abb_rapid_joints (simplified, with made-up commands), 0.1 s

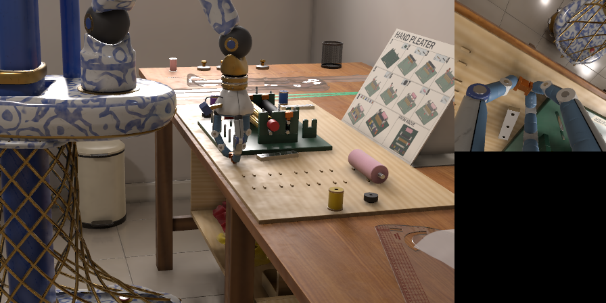R joints 53 35 20 120 -24 29 -120, 374 -237 834, 0 0 -100, -23 97 0, 19, tips 0 -30 149, 9 6 147, -10 6 147. Torso joints 535. Base. Camera 325 -1908 1338, 2 96 -29, 100 -2 2
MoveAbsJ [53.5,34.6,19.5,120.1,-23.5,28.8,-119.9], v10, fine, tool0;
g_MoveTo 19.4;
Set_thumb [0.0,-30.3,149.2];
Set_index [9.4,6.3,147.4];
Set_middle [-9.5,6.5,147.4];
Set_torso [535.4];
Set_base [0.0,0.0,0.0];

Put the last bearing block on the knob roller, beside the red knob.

MoveAbsJ [52.9,31.0,20.8,120.8,-22.4,30.8,-119.1], v150, fine, tool0;
g_MoveTo 4.1;
Set_thumb [0.0,-25.8,148.2];
Set_index [6.9,1.8,145.9];
Set_middle [-7.5,2.0,146.4];
